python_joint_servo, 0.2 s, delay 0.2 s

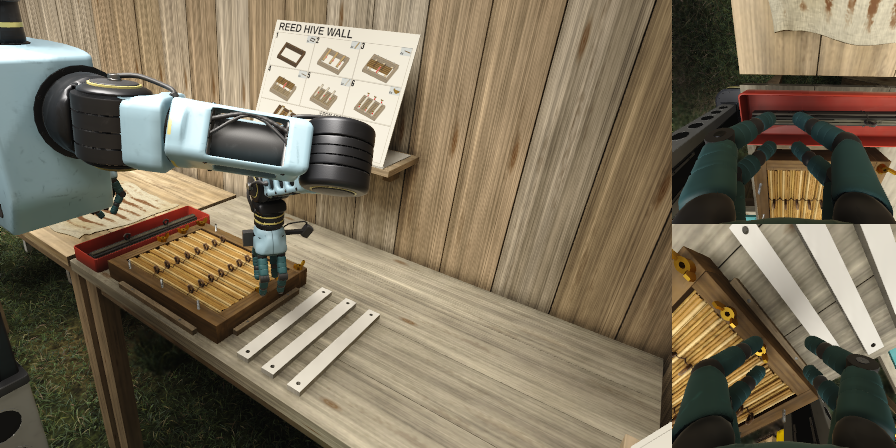R joints 85 56 -117 120 -109 65 13, 370 -208 96, 0 0 -100, -58 -81 0, 42, tips 19 -29 131, 19 29 131, -19 30 131, -19 -29 131. L joints 67 87 -98 136 -114 70 55, 295 299 125, 0 0 -100, 100 2 0, 16, tips 19 16 131, 19 -16 131, -19 -16 131, -19 16 131. Torso joints 814. Base. Camera -219 -768 633, 74 50 -44, 59 -81 7
right.servo_j([1.485, 0.985, -2.038, 2.086, -1.902, 1.133, 0.234])
right.gripper.move(0.042)
right.move_thumb(0.019, -0.029, 0.131)
right.move_index(0.019, 0.029, 0.131)
right.move_middle(-0.019, 0.030, 0.131)
right.move_ring(-0.019, -0.029, 0.131)
left.servo_j([1.170, 1.526, -1.717, 2.381, -1.997, 1.221, 0.953])
left.gripper.move(0.016)
left.move_thumb(0.019, 0.016, 0.131)
left.move_index(0.019, -0.016, 0.131)
left.move_middle(-0.019, -0.016, 0.131)
left.move_ring(-0.019, 0.016, 0.131)
torso.move(0.814)
base.move(0.000, 0.000, 0.000)

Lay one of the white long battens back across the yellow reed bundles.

right.servo_j([1.483, 1.020, -2.153, 1.943, -1.891, 0.985, -0.544])
left.servo_j([1.170, 1.525, -1.717, 2.380, -1.996, 1.223, 0.952])
left.move_index(0.019, -0.017, 0.131)
